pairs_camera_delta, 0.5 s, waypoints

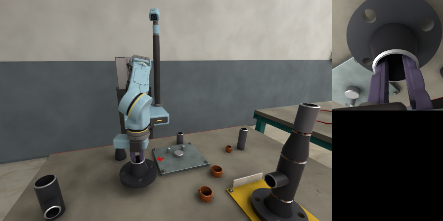R -86 166 497, 1 95 32, -100 -1 8, 17. Base. Camera 406, 0 -95 -32

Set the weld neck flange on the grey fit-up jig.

position x=+67 y=-53 z=+50 rotation rx=-0.5 ry=-20.1 rz=-6.5 grip=+11 | base forward=+0 left=+0 turn_left=+0.0
